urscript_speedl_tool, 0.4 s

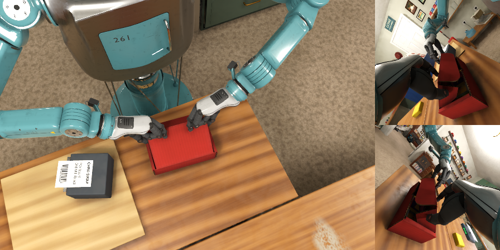R -99 811 279, 41 90 -13, 91 -40 12, 28, tips 16 17 125, 15 78 125, 6 43 74. L 31 811 318, -27 90 -34, 82 40 40, 28, tips 15 -17 125, 15 -78 125, 6 -43 74. Base. Camera 930, -1 93 37, 100 1 0

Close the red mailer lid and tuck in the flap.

speedl(in_tool([-0.001, -0.003, -0.007, 0.15, -0.05, 0.14]), a=5) # right
rq_move(192) # right
set_thumb([-0.003, -0.001, -0.002]) # right
set_index([-0.001, -0.003, 0.000]) # right
set_middle([0.000, 0.000, 0.000]) # right
speedl(in_tool([0.023, -0.004, -0.053, -0.49, -0.03, 0.01]), a=5) # left
rq_move(191) # left
set_thumb([-0.003, 0.002, -0.002]) # left
set_index([-0.001, 0.003, 0.000]) # left
set_middle([0.000, 0.000, 0.000]) # left
set_base([0.000, 0.000, 0.000])
